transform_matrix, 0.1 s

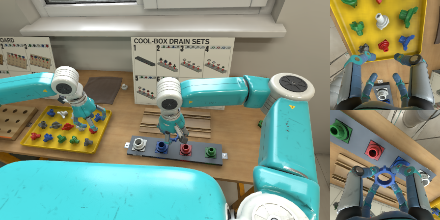R 353 -103 84, 1 -1 -100, 31 95 0, 38, tips 0 -26 122, 26 0 122, 0 26 122, -25 0 122. L 401 216 86, -1 0 -100, 86 52 -1, 56, tips 0 35 123, 35 0 123, 0 -35 123, -35 0 123. Base. Camera 33 -142 630, 62 11 -78, 8 -99 -8
right matrix: -0.951 0.309 0.012 0.353 0.309 0.951 -0.006 -0.103 -0.013 -0.002 -1.000 0.084; gripper: 0.038; thumb: 0.000 -0.026 0.122; index: 0.026 0.000 0.122; middle: 0.000 0.026 0.122; ring: -0.025 0.000 0.122
left matrix: -0.515 0.857 -0.008 0.401 0.857 0.515 0.002 0.216 0.006 -0.006 -1.000 0.086; gripper: 0.056; thumb: 0.000 0.035 0.123; index: 0.035 0.000 0.123; middle: 0.000 -0.035 0.123; ring: -0.035 0.000 0.123
base: 0.000 0.000 0.000

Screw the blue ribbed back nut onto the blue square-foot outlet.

right matrix: -0.991 0.130 0.006 0.338 0.130 0.991 0.002 -0.070 -0.005 0.003 -1.000 0.079; gripper: 0.024; thumb: 0.000 -0.015 0.118; index: 0.008 0.000 0.114; middle: 0.000 0.010 0.115; ring: -0.008 0.000 0.115
left matrix: -0.515 0.857 -0.007 0.401 0.857 0.515 0.003 0.215 0.006 -0.005 -1.000 0.086
